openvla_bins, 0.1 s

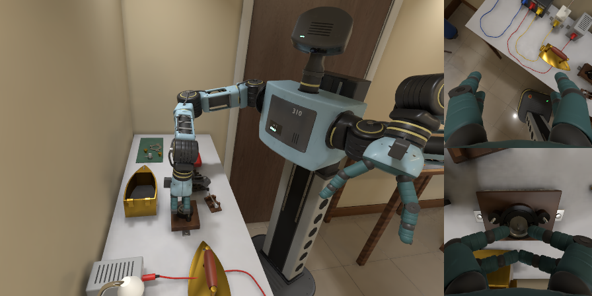R -145 202 771, -18 88 44, 21 47 -86, 22, tips 19 -18 110, 19 20 110, -19 6 103, -19 -5 104. L 252 112 415, -40 91 14, -73 -41 55, 112, tips 19 66 131, 19 -66 131, -19 -66 131, -19 66 131. Base. Camera 583, 10 -88 -46

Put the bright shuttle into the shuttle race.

128 128 128 128 128 128 66 128 126 128 128 130 128 128 130 128 128 126 128 128 128 128 128 128 128 255 128 128 128 128 128 128 128 128 128 128 128 128 128 128 128
